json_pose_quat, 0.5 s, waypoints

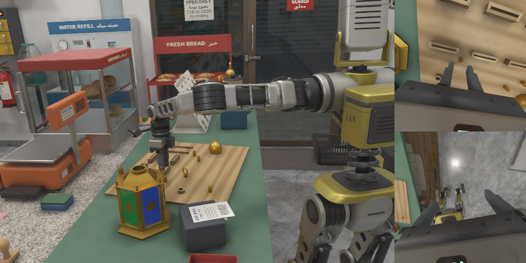R 388 -217 416, 0 0 -100, 0 -100 0, 110. L 205 631 78, 0 0 -100, 89 -46 0, 30. Base. Camera -899 686 603, 93 -16 -34, -18 -98 -5
{"right": {"position": [0.388, -0.217, 0.416], "rotation": [0.001, -1.000, 0.000, 0.000], "gripper": 0.110}, "left": {"position": [0.205, 0.631, 0.078], "rotation": [0.000, 0.854, 0.521, 0.001], "gripper": 0.030}, "base": [0.000, 0.000, 0.000]}

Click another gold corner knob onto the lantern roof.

{"left": {"position": [0.207, 0.632, 0.030]}}
